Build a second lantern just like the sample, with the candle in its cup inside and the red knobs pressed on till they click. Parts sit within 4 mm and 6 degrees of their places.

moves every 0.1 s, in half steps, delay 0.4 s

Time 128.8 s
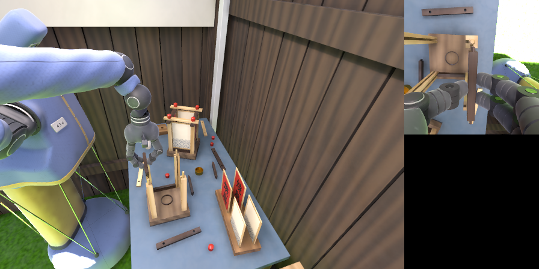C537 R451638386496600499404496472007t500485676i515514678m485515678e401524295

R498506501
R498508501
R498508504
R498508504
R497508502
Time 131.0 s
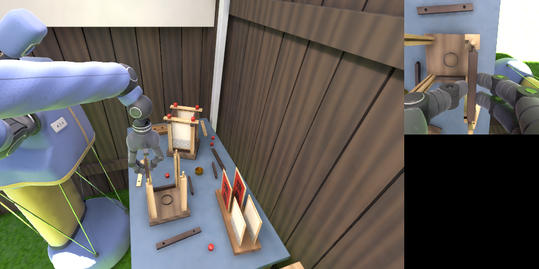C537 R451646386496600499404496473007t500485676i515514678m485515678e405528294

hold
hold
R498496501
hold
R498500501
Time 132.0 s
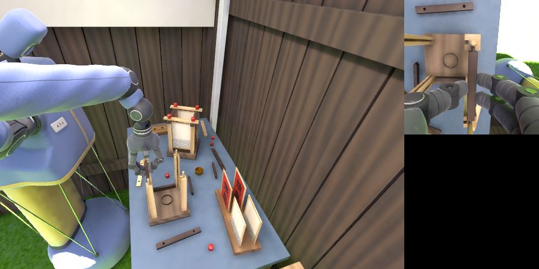C537 R451649386496600499404496473007t500485676i515514678m485515678e406529294

R499558503497500507500e536526514
R499558503499500506500e537530511
R498556501499500506500
R498558501
R497558502e534570486
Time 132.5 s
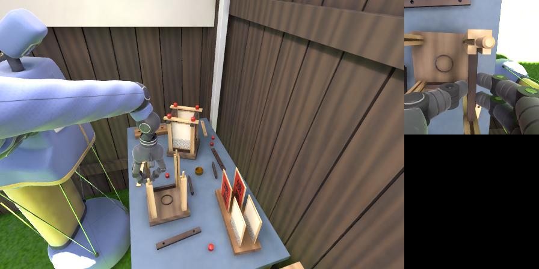C537 R452662386489599497404489473007t500485676i515514678m485515678e415534298

R497558502500500500500e533574482
R498560501
R498556501
R497556502
R497548502
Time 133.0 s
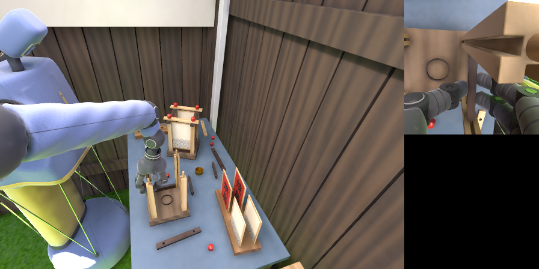C537 R452679386485599496405485473007t500485676i515514678m485515678e425544299

R498542501e515542494
R498530501e511546488
R498518501e507542485
R497506502e502526489
hold
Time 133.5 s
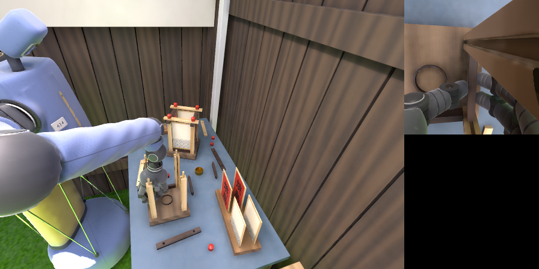C537 R452694386485599496405485473007t500485676i515514678m485515678e432557299

R498498501
R498498501
hold
Rt500509497m500492497
hold
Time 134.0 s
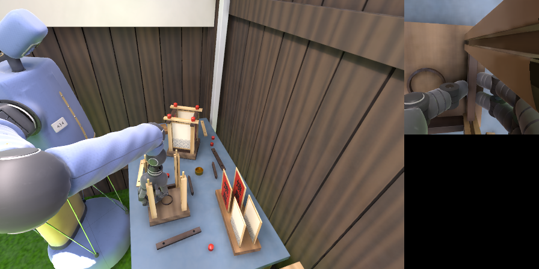C537 R452698386485599496405485473007t500485676i515514678m485515678e434564297

R497498499
hold
hold
R498498501
hold
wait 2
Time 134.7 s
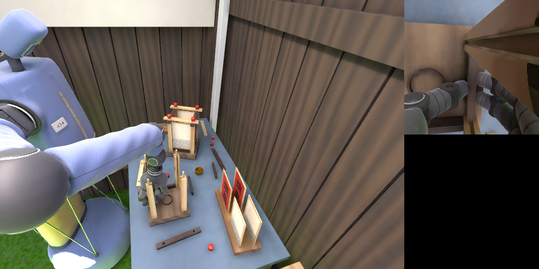C537 R452698386486599496405485473007t500485676i515514678m485515678e434564297

Rt500508497i500493498m500493497
Rt500504499i500497499m500497499
Rt500499500i500501500m500501500
Rt500498500i500502500m500502500
Rt500497500i500503500m500503500
Rt500496500i500504500m500504500
Rt500495500i500505500m500505500
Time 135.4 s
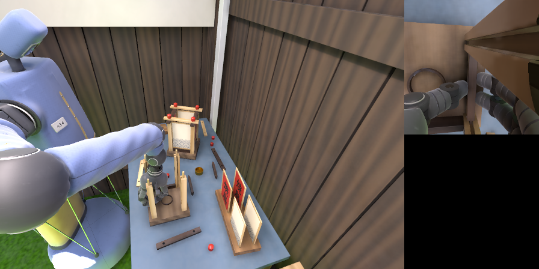C537 R452698386485599496405485473008t500485677i515515678m485515678e434564297

Rt500496500m500503500
hold
hold
hold
hold
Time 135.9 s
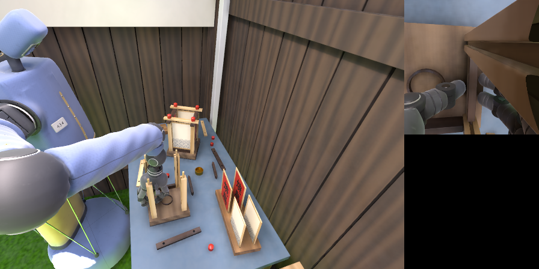C537 R452698385485599496405485473019t500479677i515520678m485521678e434564297

R498476501t500496500i500503500m500503500
R498452501
R497426502t500497500
R497408502e467452491
R498396504e462442495
R498390504e461442496
R501390504e462444497
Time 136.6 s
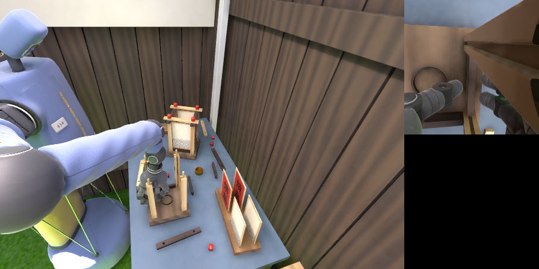C537 R452693385486599496405485473026t500475677i515523678m485523678e432562296

R506390508e466446504
R512392514498502501500e472448512
R522394521e477442523
R532402532500502500500e475416549
R544410542e471396571
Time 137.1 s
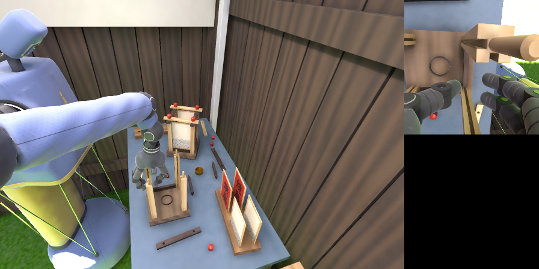C537 R452666386486599497405486473028t500474677i515524678m485524678e421546295

R557424550499502498500e492420576
R566440556499504496500e516458569
R575464562501504494500e536482565
R579482564502504496500e545494568
R580498566502506496500
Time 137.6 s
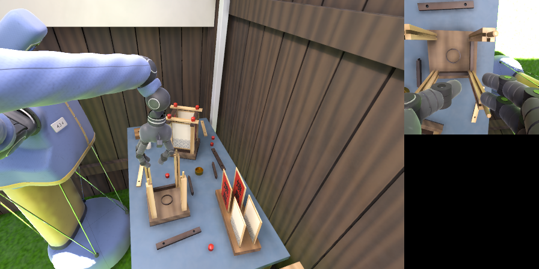C537 R460639392486599497404486474028t500474677i515524678m485524678e414525306

R578514567501506494500
R576526567500504493500
R573538563501504494500
R571548560501504494500e557534565
R570556559501504494500e558542562
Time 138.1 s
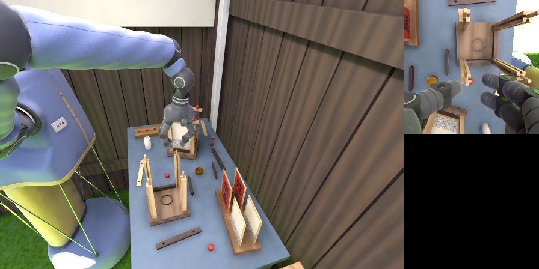C537 R481631409488599498403488478028t500474677i515524678m485524678e423518326

R566562556501504494500e563558551
R561568553501504494500e562564547
R558574548501504494500
R552580544501504494500
R546584541
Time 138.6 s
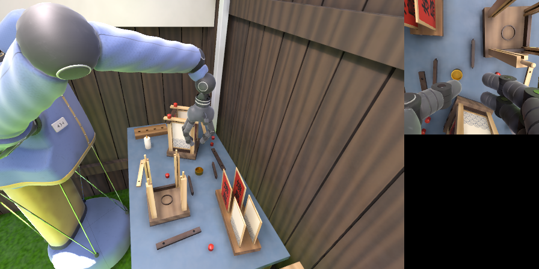C537 R501642426491600498402491482028t500474677i515524678m485524678e439526346

R542590536501502494500
R537594533501502494500
R531598527499502496500e538570537
R522600521499502496500e533568530
R515600514e529568521
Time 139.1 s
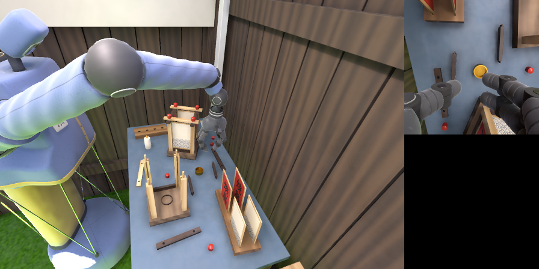C537 R517663438493600499401493485028t500474677i515524678m485524678e453542360

R507584507e524560510
R501562504e518546505
R498532501
hold
hold
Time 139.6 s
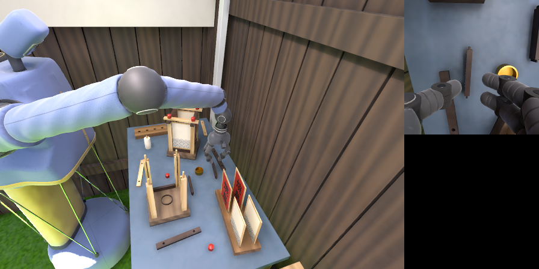C537 R526689445495600499401495486028t500474677i515524678m485524678e462559370

R498498501
R498502501
R498520501500502500500
R496536501
R496538501
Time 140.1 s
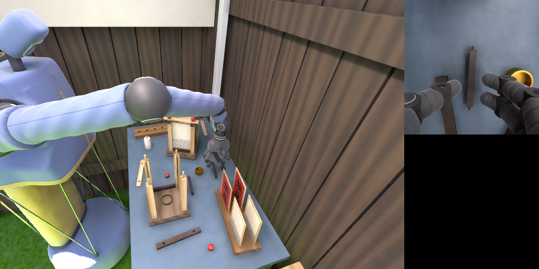C537 R526698446496600499401496486028t500474677i515524678m485524678e464564370

R498528501
R498514501
hold
hold
hold
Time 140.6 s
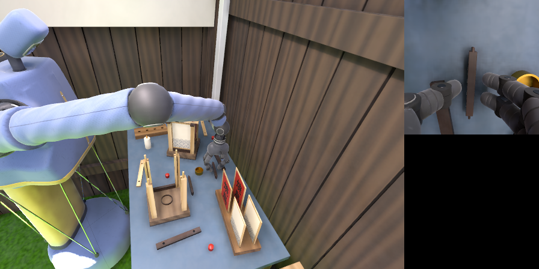C537 R526705445496600499401496487028t500474677i515524678m485524678e466569370

R499498503t500505500i500495500m500496500
R501498504t500506500i500494500m500495500
Rt500506500
Rt500506500i500494500m500495500
Rt500506500i500494500m500495500
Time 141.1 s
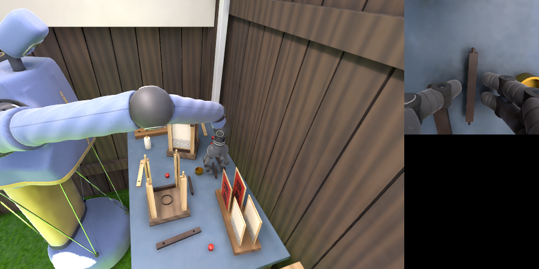C537 R526707445496600499401496487028t500474677i515524678m485524678e466570370

Rt500506500i500494500m500495500
Rt500506500i500494500m500495500
Rt500502499i500498499m500499500
Rt500505497i500495497m500497498
Rt500509495i500493496m500494497
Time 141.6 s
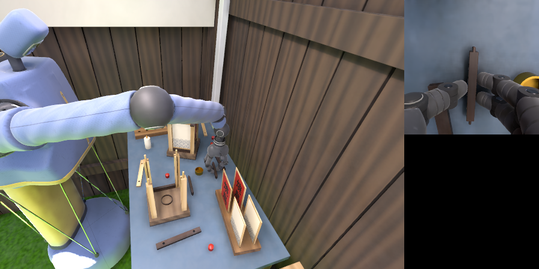C537 R526707446496600499401496487010t500483677i515516679m485517678e466570370

R497494502t500511495i500492496m500493497
R497474502t500510496i500492497
R497448499500502500500
R494422495500504500500
R488404489500506500500e479444483
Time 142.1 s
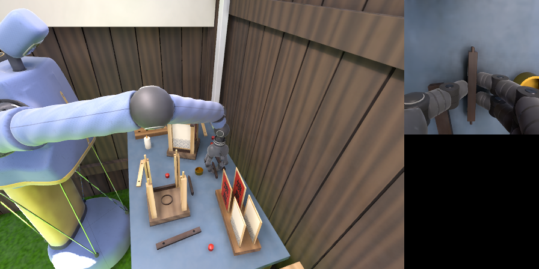C537 R526707446496600499401496487007t500485676i515514678m485516678e466570370

R480398482500512500500e473440472
R475398471500518500500e473446461
R468404461498522501500
R465408456499526503500
R460414453501530502500
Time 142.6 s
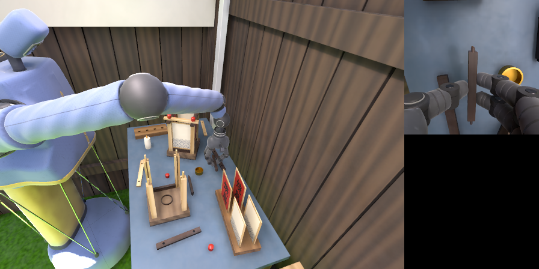C537 R525689444497600500400497491007t500485676i515514678m485516678e463560367

R456418448499532503500
R453420443499532503500e460464435
R450424442498534501500e456464433
R447430437498536501500e456474430
R448436436499538503500e448462439
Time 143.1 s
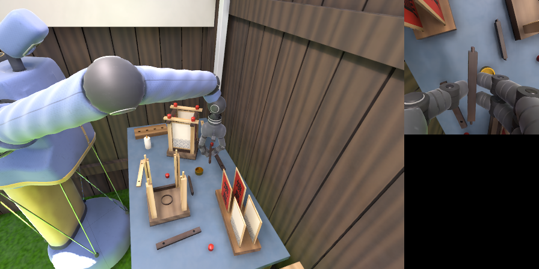C537 R516664432497600501401497515007t500485676i515514678m485516678e453546350

R449440438499538503500e441452446
R448442439499536503500e444464444
R448448436499536503500e448484436
R448454436499538503500e442476441
R449458438499538503500e436468450
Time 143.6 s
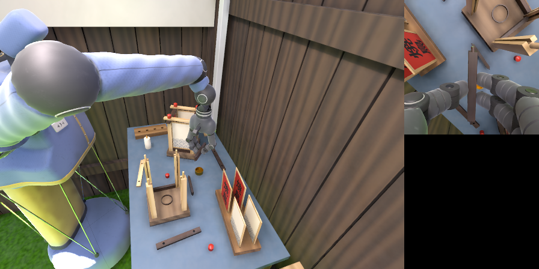C537 R503645415498600502412497547007t500485676i515514678m485516678e439536330

R449460438498536501500e438480446
R448468439498536501500e445498438
R448474436499536503500e448506436
R448484436499536503500e451512437
R451494439498536501500e445504446
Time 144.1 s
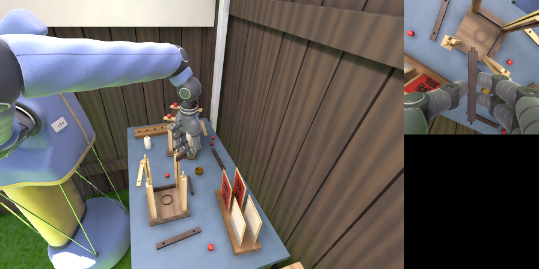C537 R489633397498600503433496574007t500485676i515514678m485516678e422526313

R456514448498532501500e449500458
R463532457498526501500e467512462
R478536476499516503500e491522472
R493530493
R498516501
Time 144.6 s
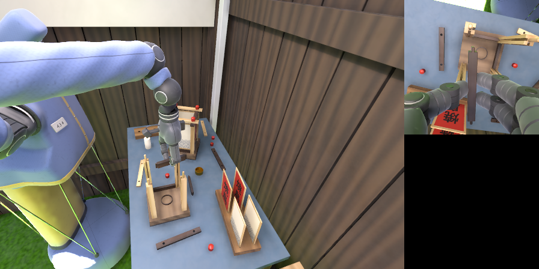C537 R476629379499600504462496592007t500485676i515514678m485516678e406526296

hold
hold
hold
hold
R499498503
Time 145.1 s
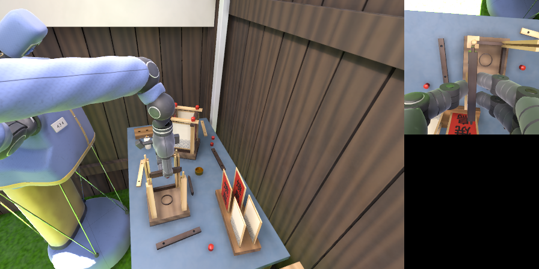C537 R472637375498600504471496596007t500485676i515514678m485516678e402529291

R499500503499502498500
R498500504499504498500m500492497
R498500504500504500500
R497500502
R497500502500502500500
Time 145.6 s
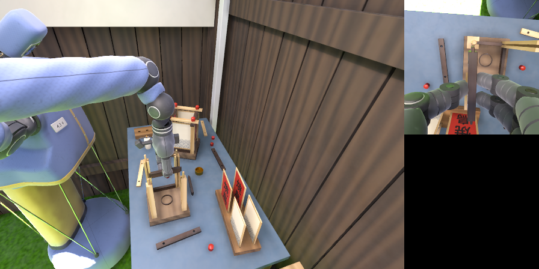C537 R472637375499600503471496596007t500485676i515514678m485516678e402529291

R497502502
R498506504
R498508504
R498508501
R498508501
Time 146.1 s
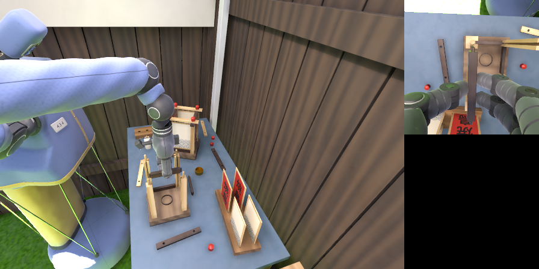C537 R472638375499600503474496596007t500485676i515514678m485515678e402530291

R497508502
R497508502
R497508502
R497508502
R499506503
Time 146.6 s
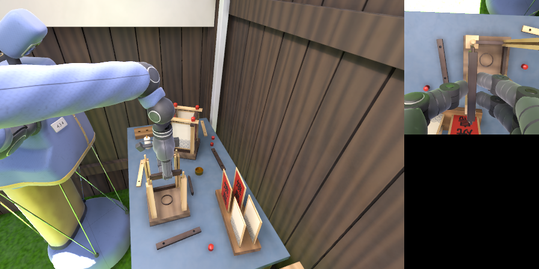C537 R472641375499600503474496596007t500485676i515514678m485515678e403531290

R499506503
R497508502
R497506502
hold
hold
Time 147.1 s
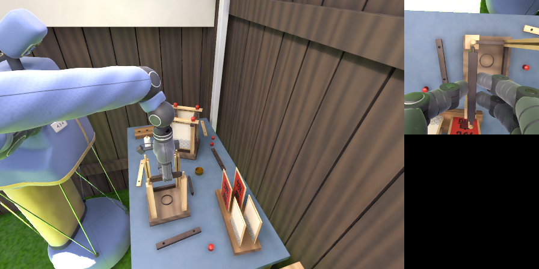C537 R472643375499600503474496596007t500485676i515514678m485515678e405533290

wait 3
R498500501
R498502501e499500498
R498502501
R498500504
R498502504
R498504501
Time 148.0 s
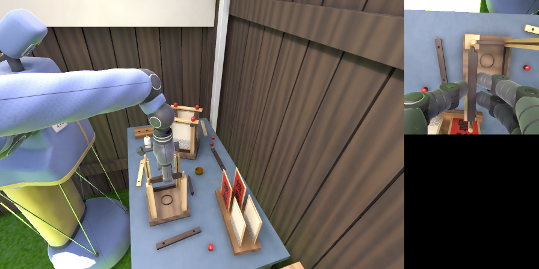C537 R472645375499600503474496596007t500485676i515514678m485515678e405534290

R498504501
R497504502
R497506502
R498506504
hold
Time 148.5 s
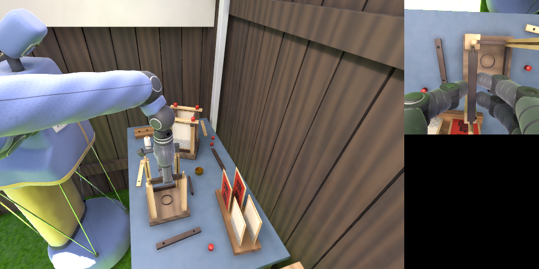C537 R472646375499600503474496596007t500485676i515514678m485515678e405533290

hold
R498496501
hold
R498500501
R498512501502502499500
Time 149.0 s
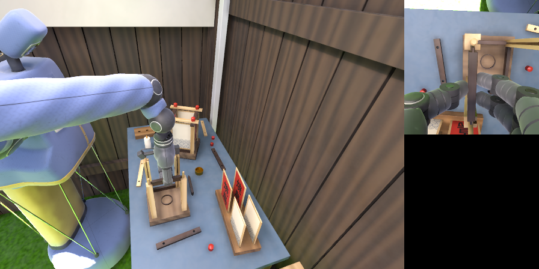C537 R472648375499600503474496596007t500485676i515514678m485515678e406534290

R498526501503502501500
R497542499507500503500
R497554499509500503500e512560468
R499558498510500500500e511576460
R499558498508500502500e512572465
R497558499508500502500e509556474
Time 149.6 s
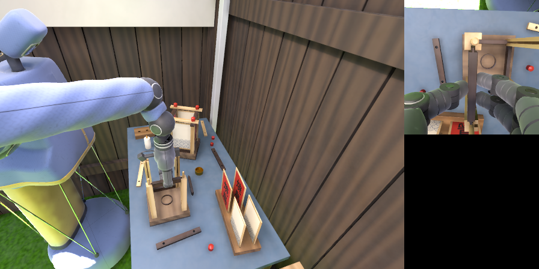C537 R472652375499600505475495597007t500485676i515514678m485515678e407537289

R497558502507500500500
R497556502504500499500e512562479
R497556502e517566483
R498560501
R498558501
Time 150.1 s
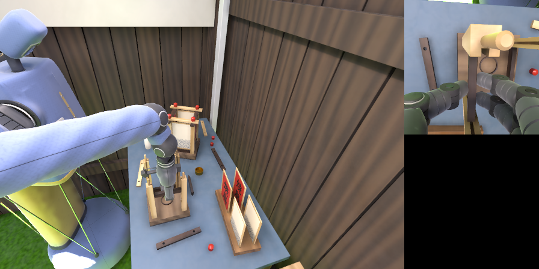C537 R472668374496599513475487596007t500485676i515514678m485515678e411552281

R498556501
R498556501
R497550502e513544494
R496540501e508548490
R497528499t500509497i500493498e503540491
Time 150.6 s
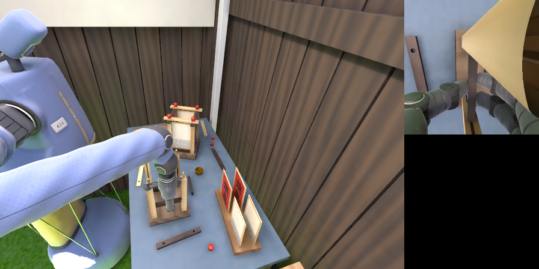C537 R472684374496599515475485595007t500485676i515514678m485515678e415565279

R498516501
hold
hold
R498498501
hold
